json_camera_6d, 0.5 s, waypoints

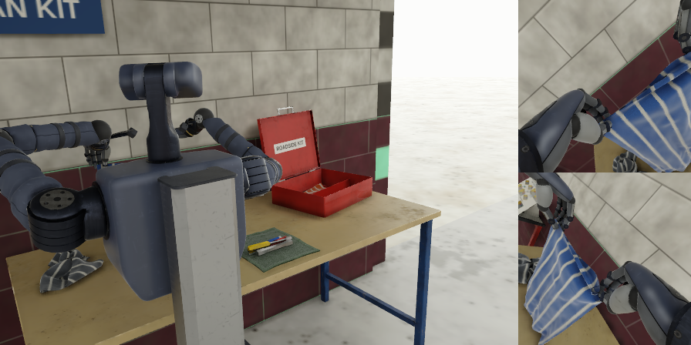R -353 -60 1576, -30 88 37, -89 -40 24, 0, tips 16 49 121, 23 59 126, 4 52 124, -12 50 121, -27 52 109. L -538 -23 1453, -12 82 56, 43 55 -71, 0, tips 17 -43 122, 21 -59 125, 4 -55 124, -12 -52 121, -27 -54 110. Base. Camera 697, -4 -97 -25
{"right": {"position": [-0.353, -0.060, 1.576], "rotation": [-0.354, 0.257, -0.899, -0.887, -0.397, 0.236], "gripper": 0.000, "thumb": [0.016, 0.049, 0.121], "index": [0.023, 0.059, 0.126], "middle": [0.004, 0.052, 0.124], "ring": [-0.012, 0.050, 0.121], "little": [-0.027, 0.052, 0.109]}, "left": {"position": [-0.538, -0.023, 1.453], "rotation": [0.896, -0.154, 0.416, 0.427, 0.555, -0.714], "gripper": 0.000, "thumb": [0.017, -0.043, 0.122], "index": [0.021, -0.059, 0.125], "middle": [0.004, -0.055, 0.124], "ring": [-0.012, -0.052, 0.121], "little": [-0.027, -0.054, 0.110]}, "base": [0.000, 0.000, 0.000]}

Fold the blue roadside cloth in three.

{"right": {"position": [-0.323, -0.009, 1.549], "rotation": [-0.355, 0.258, -0.898, -0.901, -0.351, 0.255], "gripper": 0.000, "thumb": [0.019, 0.068, 0.110], "index": [0.020, 0.041, 0.119], "middle": [0.005, 0.047, 0.121], "ring": [-0.013, 0.050, 0.121], "little": [-0.028, 0.053, 0.109]}, "left": {"position": [-0.509, 0.028, 1.426], "rotation": [0.896, -0.150, 0.418, 0.433, 0.506, -0.746], "gripper": 0.000, "thumb": [0.018, -0.065, 0.111], "index": [0.020, -0.042, 0.119], "middle": [0.004, -0.049, 0.121], "ring": [-0.012, -0.052, 0.121], "little": [-0.027, -0.054, 0.110]}, "base": [0.000, 0.000, 0.000]}
